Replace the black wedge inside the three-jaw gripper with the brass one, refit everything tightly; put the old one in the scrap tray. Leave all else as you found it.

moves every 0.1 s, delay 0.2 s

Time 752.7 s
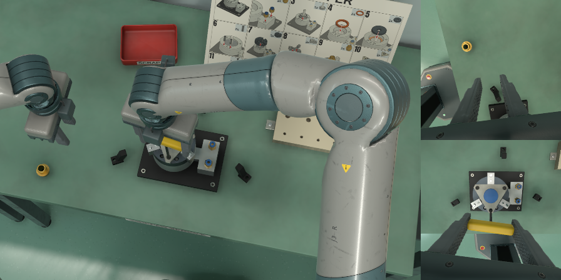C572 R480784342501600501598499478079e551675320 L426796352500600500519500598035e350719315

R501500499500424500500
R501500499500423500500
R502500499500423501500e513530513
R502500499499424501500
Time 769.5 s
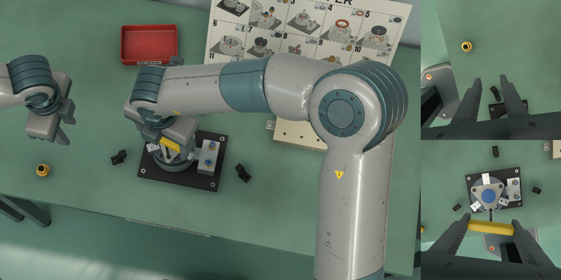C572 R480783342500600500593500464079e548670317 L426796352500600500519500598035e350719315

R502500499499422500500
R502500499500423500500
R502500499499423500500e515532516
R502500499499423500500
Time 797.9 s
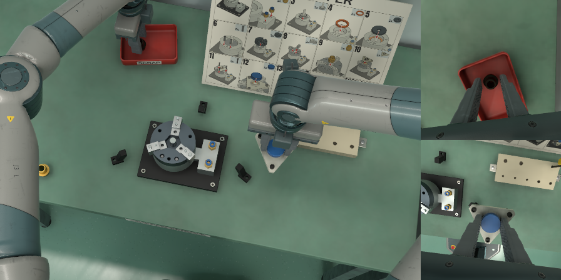C572 R536786341500600500598500481036e609690308 L458828422500600500518500598036e414741351

L494468489
Re499503502 L486469477e468477494
L475476462
L467486449
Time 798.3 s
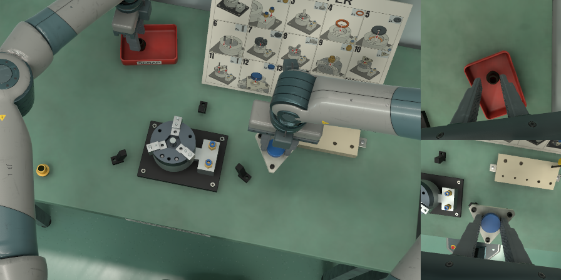C572 R536786341500600500598500481036e609690308 L457820420500600500518500598036e411737350

L462494441
L461497438e437490474
L461499437
L461500437
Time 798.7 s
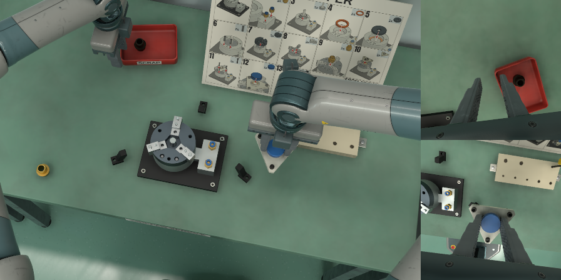C572 R536786341500600500598500481036e609690308 L448815407500600501518499598036e391730345

L461500437
L461500438
L461499438e451498462
L461500438e454498460
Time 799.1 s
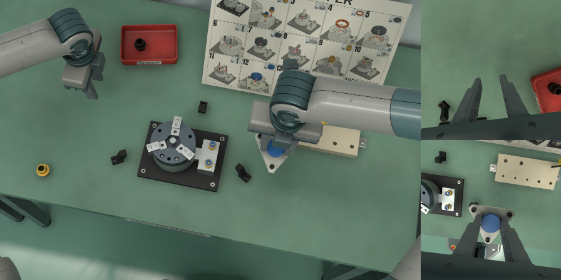C572 R536786341500600500598500481036e609691308 L434815384500600501518499598036e370728333

L461500438
L461500437
L461500437
L463503440
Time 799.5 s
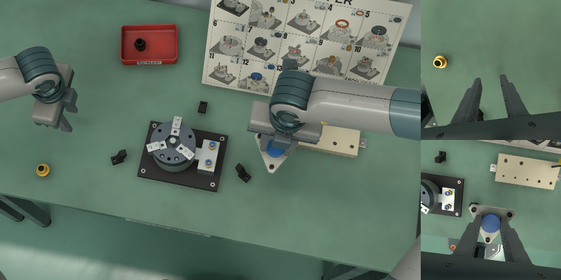C572 R536786341500600500598500481036e609691308 L422815366500600501518499598036e353727319

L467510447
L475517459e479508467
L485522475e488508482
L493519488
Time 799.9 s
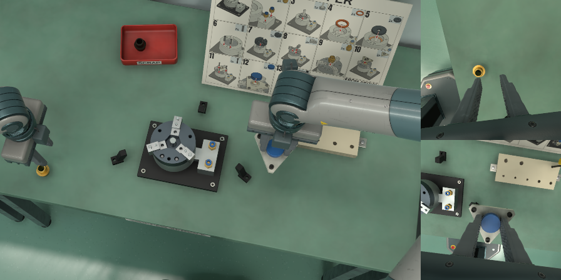C572 R536786341500600500598500481036e609691308 L410816346501600501518499598036e339730301

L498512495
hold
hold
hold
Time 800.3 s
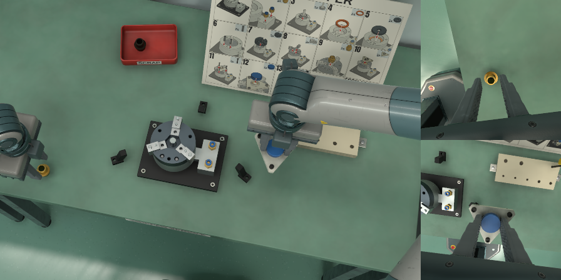C572 R536786341500600500598500481036e609690308 L405823340500600500518500598036e336733296

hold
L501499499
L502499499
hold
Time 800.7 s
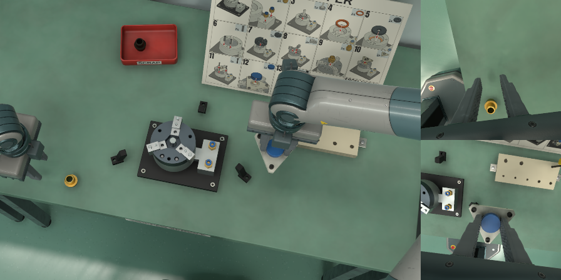C572 R536786341500600500598500481036e609690308 L405823340500600500518500598036e336733296

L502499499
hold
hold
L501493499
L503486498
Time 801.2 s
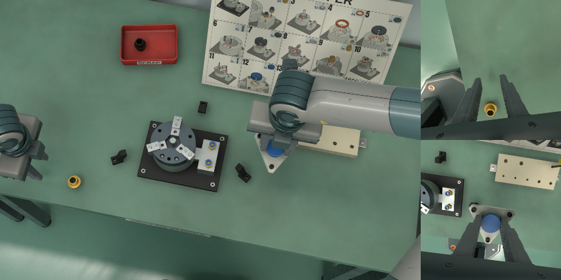C572 R536786341500600500598500481036e609690308 L406823340500600500518500598036e336733297

L511479495
L521477492
L534483487
L543492484e524493535
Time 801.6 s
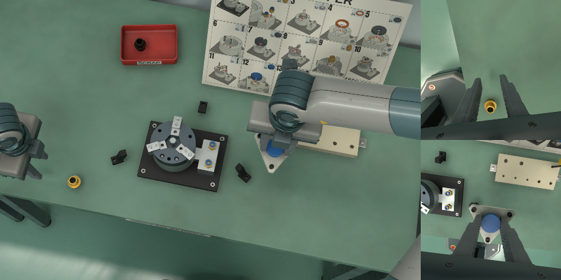C572 R536786341500600500598500481036e609690308 L406821340500600500518500598036e336732297

L543504484
L535513486
L522518491500500500500
L511519494
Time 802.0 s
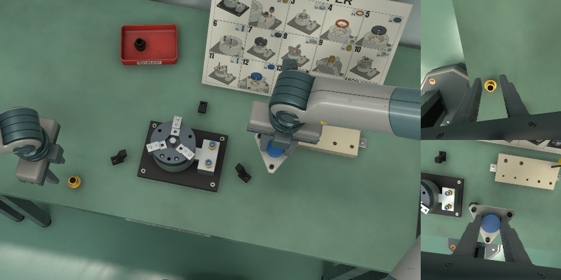C572 R536786341500600500598500481036e609690308 L419817335500600500518500598036e342730306

L504514497
hold
hold
hold
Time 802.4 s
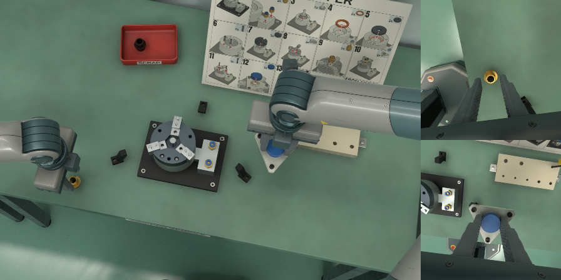C572 R536786341500600500598500481036e609690308 L425823333500600500518500598036e346732312

hold
L500503499
L499508499500501500500
L499512499
L500513499
